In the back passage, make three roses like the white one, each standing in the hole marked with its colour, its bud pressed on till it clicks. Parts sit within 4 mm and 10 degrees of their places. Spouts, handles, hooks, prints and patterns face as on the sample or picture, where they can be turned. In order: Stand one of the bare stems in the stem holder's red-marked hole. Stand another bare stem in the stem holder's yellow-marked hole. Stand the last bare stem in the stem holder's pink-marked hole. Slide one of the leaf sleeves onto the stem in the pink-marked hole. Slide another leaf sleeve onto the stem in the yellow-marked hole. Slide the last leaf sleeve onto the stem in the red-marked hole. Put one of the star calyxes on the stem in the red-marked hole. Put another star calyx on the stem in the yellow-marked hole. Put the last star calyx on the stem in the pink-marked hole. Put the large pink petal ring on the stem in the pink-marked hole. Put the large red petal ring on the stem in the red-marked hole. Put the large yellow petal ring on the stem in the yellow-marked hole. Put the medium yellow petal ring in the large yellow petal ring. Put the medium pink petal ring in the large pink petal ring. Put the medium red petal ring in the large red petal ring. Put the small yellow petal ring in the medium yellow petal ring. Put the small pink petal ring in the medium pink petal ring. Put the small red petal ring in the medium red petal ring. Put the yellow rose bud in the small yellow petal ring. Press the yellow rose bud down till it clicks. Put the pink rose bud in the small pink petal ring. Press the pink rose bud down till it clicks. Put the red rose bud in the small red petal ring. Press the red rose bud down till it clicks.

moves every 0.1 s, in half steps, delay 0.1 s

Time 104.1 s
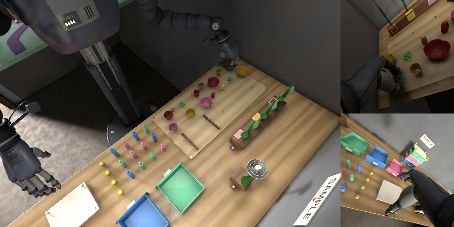C559 R396632285500600500554500416096t515488623i521606624m504606625r487607622l472604602e304567318 L558681428500600500426500567017t515475625i524443626m506443626r490460566l478461559e468629473

Lt501493499i499502499m500503499
Lt501488498i499503499m500505499r500499498l501500499
Lt502484496i498505498m500506498r500500497l501500497
L500492500i498507497m499506497
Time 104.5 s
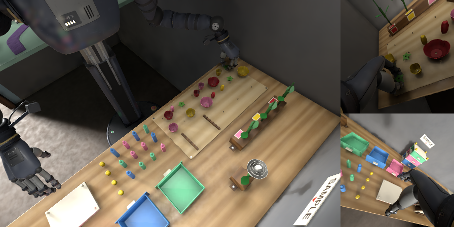C559 R396632285500600500554500416096t515488623i521606624m504606625r487607622l472604602e304567318 L558681428499600500426500567015t515473625i524444626m507443626r490460565l479461559e468629473

L500476500m499507497r500500497
L503450497t501488497r500500497l501500498
L508426490500502500500l501499498
L523416472500508500500r500500497l500499498e544492500
